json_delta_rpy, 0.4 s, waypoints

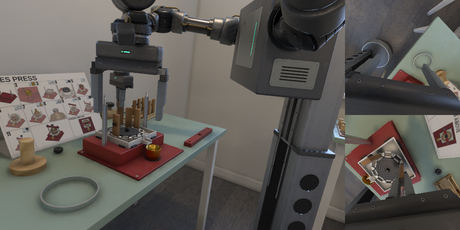R 569 -125 941, 0 1 -100, 69 -73 0, 11. L 430 371 1056, 0 0 -100, 99 -11 0, 110. Base. Camera 339 797 1174, 1 -96 -27, -100 -4 9

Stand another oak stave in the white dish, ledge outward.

{"right": {"position": {"x": 0.6, "y": 0.0, "z": -1.3}, "rotation": {"roll": -0.1, "pitch": 0.0, "yaw": -0.4}, "grip": 0.00}, "left": {"position": {"x": -0.1, "y": 0.0, "z": 0.1}}}
